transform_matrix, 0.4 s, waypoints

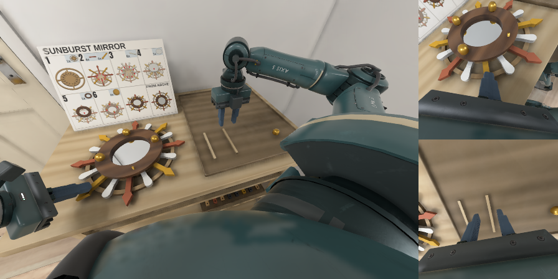R 366 -337 878, 1 1 -100, -30 -95 -1, 38. L 422 113 836, 31 -65 -70, -94 -13 -30, 0. Base. Head -37 46. Camera 93 -49 1186, 56 -42 -72, -61 -80 0
right matrix: 0.953 -0.303 0.010 0.366 -0.303 -0.953 0.005 -0.337 0.008 -0.008 -1.000 0.878; gripper: 0.038
left matrix: -0.109 -0.944 0.311 0.422 -0.752 -0.127 -0.646 0.113 0.650 -0.305 -0.697 0.836; gripper: 0.000
base: 0.000 0.000 0.000
head: -0.650 0.799

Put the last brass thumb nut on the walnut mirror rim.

right matrix: 0.987 0.162 0.008 0.296 0.162 -0.987 0.006 -0.441 0.009 -0.004 -1.000 0.874
left matrix: -0.104 -0.946 0.306 0.421 -0.757 -0.125 -0.642 0.113 0.645 -0.298 -0.703 0.832
